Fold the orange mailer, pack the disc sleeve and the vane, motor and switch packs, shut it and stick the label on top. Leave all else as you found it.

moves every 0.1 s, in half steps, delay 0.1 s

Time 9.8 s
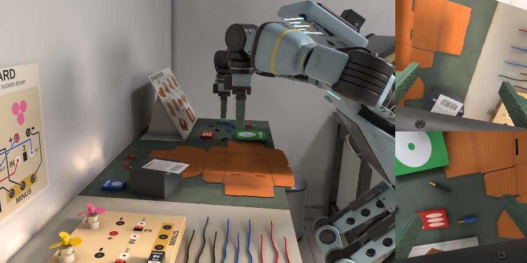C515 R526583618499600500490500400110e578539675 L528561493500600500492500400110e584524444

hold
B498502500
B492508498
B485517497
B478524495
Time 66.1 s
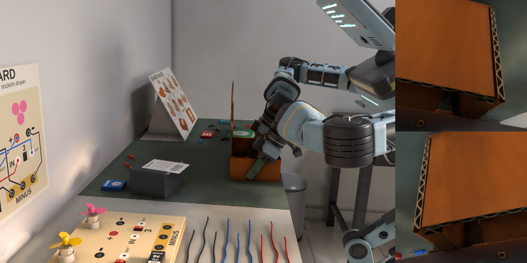C515 R545610576449586506489500401010e596542643 L540611519449586505490500401009e579558441

R497544505
hold
R497540505
R497524505
R497508505
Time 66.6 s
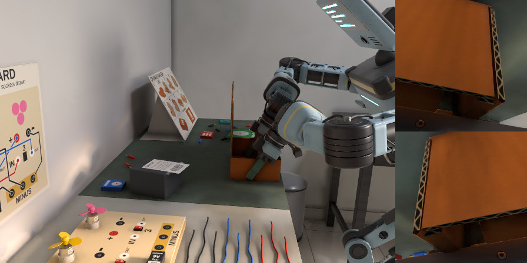C515 R545610576450587506489500401009e596542643 L540611519449586505490500400009e579558441

R496504503
R496504503
hold
R496508503
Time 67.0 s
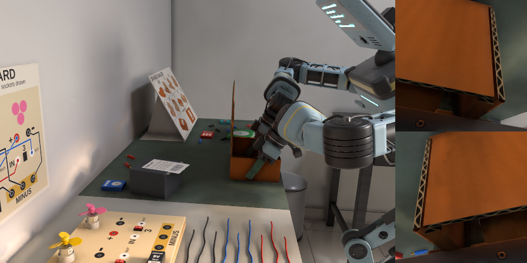C515 R545609576449586506488500401009e596542644 L540611519448585506489500401009e579558441

R496506503501500504526 L498500500500500502527
R496500503 L498496500
R497494505 L500494498
hold
R498494502 L500496500
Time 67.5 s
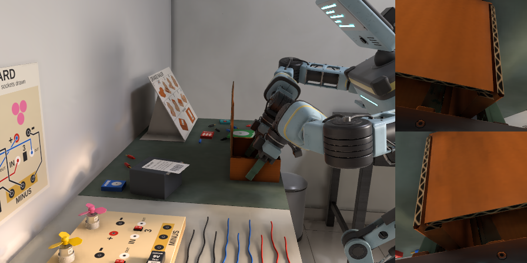C515 R545609577448585506488500401035e596541644 L540610519447585506489500401036e580557440

R500480500 L500482500
R500464500e504474501 L500466500
R500472500 L500474500
hold
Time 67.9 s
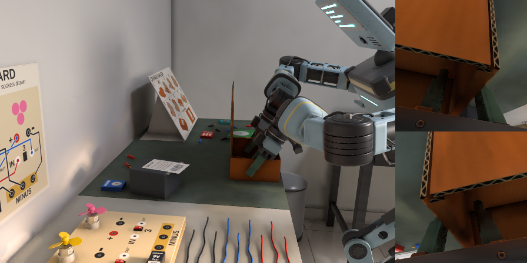C515 R545605577447585506488500401035e596539644 L540606519447585506490500401036e579556440

hold
hold
L500500500
R500492498e501518506 L500492500
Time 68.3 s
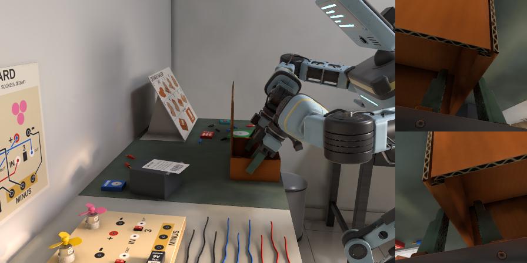C515 R545603577447585506488500401035e597538644 L539605519447585506490500401036e579555440

R500478498e503532510 L500478500e502492502
R498466502e505530509 L500464500e504484501
R498456502500500502500e507522507 L500456500e504478501
R500458500e506512503 L500458500e504476501
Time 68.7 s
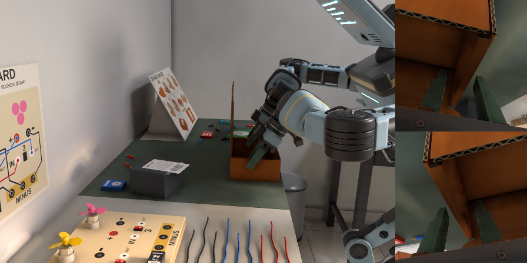C515 R544598577447585506488500401035e598543647 L539599519447585506490500401036e580551440

R500462500e506502499 L500462500e504472501
R498466500e506496497 L500466500e504470501
R500466500e506492497 L500466500e504470501
R500466500e506490497 L500466500500500502500e504470501
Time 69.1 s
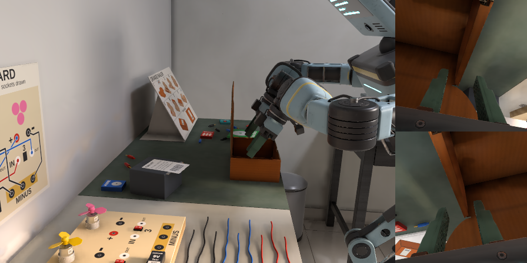C515 R544589577447584506488500401035e599543646 L539590519447585506490500401036e581545441

R500466500e506490497 L500466500e504470501
R500468500e505490495 L500468500e504472501
R500468498e507488495 L498466500e506470501
R500464500500500502500e509484495 L498464500e506464503
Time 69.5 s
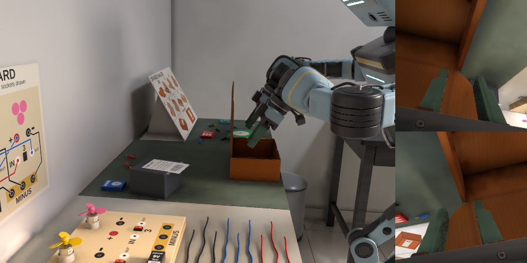C515 R544581577447584506488500401035e600540646 L539583519446584506490500401036e582538441

R500458500e509484495 L500460500e508460503
R500460500e511484492 L502460500e508460501
R500462500e513486490 L502462500e508460503
R500460500e514488488 L500460500e510458503
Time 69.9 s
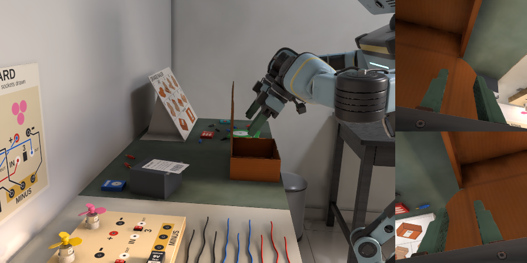C515 R544574577446584506488500401035e602537645 L539575519446584506490500401036e583532441

R500468500500500498500e516494488 L500466500e512460502
R502482500e520500485 L500480500500500498500e512466502
R502498500500500498500e516518486 L502498500e508486503
R500504500e509522491 L502506500500500498500e504502501
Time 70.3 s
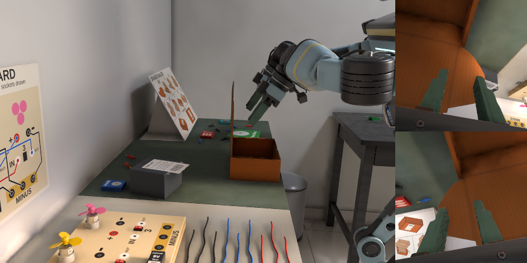C515 R545566577447585506488500401035e607537641 L539567519447584506490500401036e586523442

hold
hold
hold
R503500522502500498494
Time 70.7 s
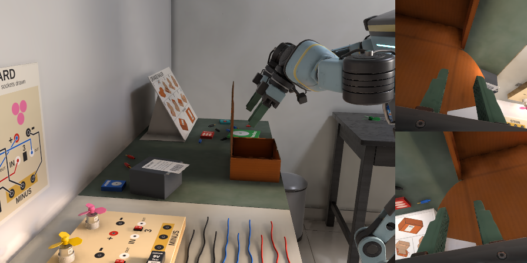C515 R545567577447585506488500401035e607539641 L540569519448585506490500401036e586524442

R504506546501500494500
R507520568501500492500
R509532583501500494500
R512538589499500494500
